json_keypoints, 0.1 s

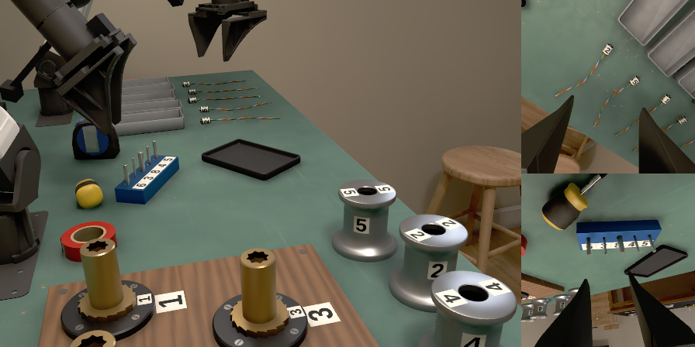R 189 -164 107, 56 -17 -81, 27 96 -1, 45. L 389 133 134, 2 0 -100, -50 87 -1, 75. Camera 227 -897 329, 22 89 -40, 97 -25 -3
{"right": {"points": [121.5, -144.5, 204.4, 179.9, -195.5, 107.3, 197.2, -133.2, 106.6]}, "left": {"points": [386.4, 133.5, 253.8, 365.3, 174.4, 133.2, 412.5, 92.0, 134.4]}}

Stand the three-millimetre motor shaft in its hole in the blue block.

{"done": true}
